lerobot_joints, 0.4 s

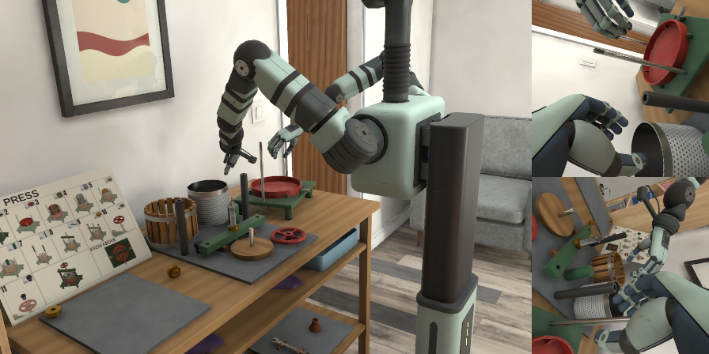R joints 137 46 35 121 8 -3 -100, 500 -119 226, 43 9 -90, 21 96 19, 36, tips 12 15 105, 18 64 105, 4 63 106, -10 64 102. L joints 138 13 14 108 -19 7 -75, 571 62 219, 47 -2 -88, -36 91 -21, 37, tips 13 -14 105, 18 -64 105, 3 -64 105, -10 -64 102. Torso joints 822. Base. Camera -422 1156 643, 58 -75 -30, -80 -60 -5
{"right_j1.pos": 136.5, "right_j2.pos": 45.8, "right_j3.pos": 35.3, "right_j4.pos": 120.7, "right_j5.pos": 8.1, "right_j6.pos": -2.5, "right_j7.pos": -99.7, "right_grip.pos": 45, "right_thumb_x.pos": 12.4, "right_thumb_y.pos": 14.9, "right_thumb_z.pos": 104.7, "right_index_x.pos": 17.6, "right_index_y.pos": 63.7, "right_index_z.pos": 105.2, "right_middle_x.pos": 3.7, "right_middle_y.pos": 63.4, "right_middle_z.pos": 105.7, "right_ring_x.pos": -10.3, "right_ring_y.pos": 64.2, "right_ring_z.pos": 101.9, "left_j1.pos": 137.9, "left_j2.pos": 13.4, "left_j3.pos": 14.4, "left_j4.pos": 107.7, "left_j5.pos": -19.1, "left_j6.pos": 7.3, "left_j7.pos": -75.3, "left_grip.pos": 46, "left_thumb_x.pos": 12.6, "left_thumb_y.pos": -14.5, "left_thumb_z.pos": 104.6, "left_index_x.pos": 17.5, "left_index_y.pos": -64.0, "left_index_z.pos": 105.2, "left_middle_x.pos": 3.5, "left_middle_y.pos": -64.0, "left_middle_z.pos": 105.4, "left_ring_x.pos": -10.1, "left_ring_y.pos": -64.2, "left_ring_z.pos": 101.8, "t1.pos": 821.6, "forward.pos": 0.0, "left.pos": 0.0, "turn_left.pos": 0.0}

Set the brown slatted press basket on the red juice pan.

{"right_j1.pos": 136.6, "right_j2.pos": 46.8, "right_j3.pos": 34.7, "right_j4.pos": 120.5, "right_j5.pos": 7.9, "right_j6.pos": -3.2, "right_j7.pos": -100.6, "right_grip.pos": 45, "right_thumb_x.pos": 12.4, "right_thumb_y.pos": 15.2, "right_thumb_z.pos": 105.2, "right_index_x.pos": 17.2, "right_index_y.pos": 63.9, "right_index_z.pos": 105.1, "right_middle_x.pos": 3.7, "right_middle_y.pos": 63.3, "right_middle_z.pos": 105.7, "right_ring_x.pos": -10.2, "right_ring_y.pos": 64.3, "right_ring_z.pos": 101.9, "left_j1.pos": 137.8, "left_j2.pos": 12.5, "left_j3.pos": 15.0, "left_j4.pos": 107.3, "left_j5.pos": -18.4, "left_j6.pos": 7.6, "left_j7.pos": -74.5, "left_grip.pos": 46, "left_thumb_x.pos": 12.7, "left_thumb_y.pos": -15.3, "left_thumb_z.pos": 104.7, "left_index_x.pos": 17.6, "left_index_y.pos": -64.0, "left_index_z.pos": 105.3, "left_middle_x.pos": 3.6, "left_middle_y.pos": -64.5, "left_middle_z.pos": 105.3, "left_ring_x.pos": -10.2, "left_ring_y.pos": -65.1, "left_ring_z.pos": 101.9, "t1.pos": 821.6, "forward.pos": -4.0, "left.pos": 87.5, "turn_left.pos": 0.3}
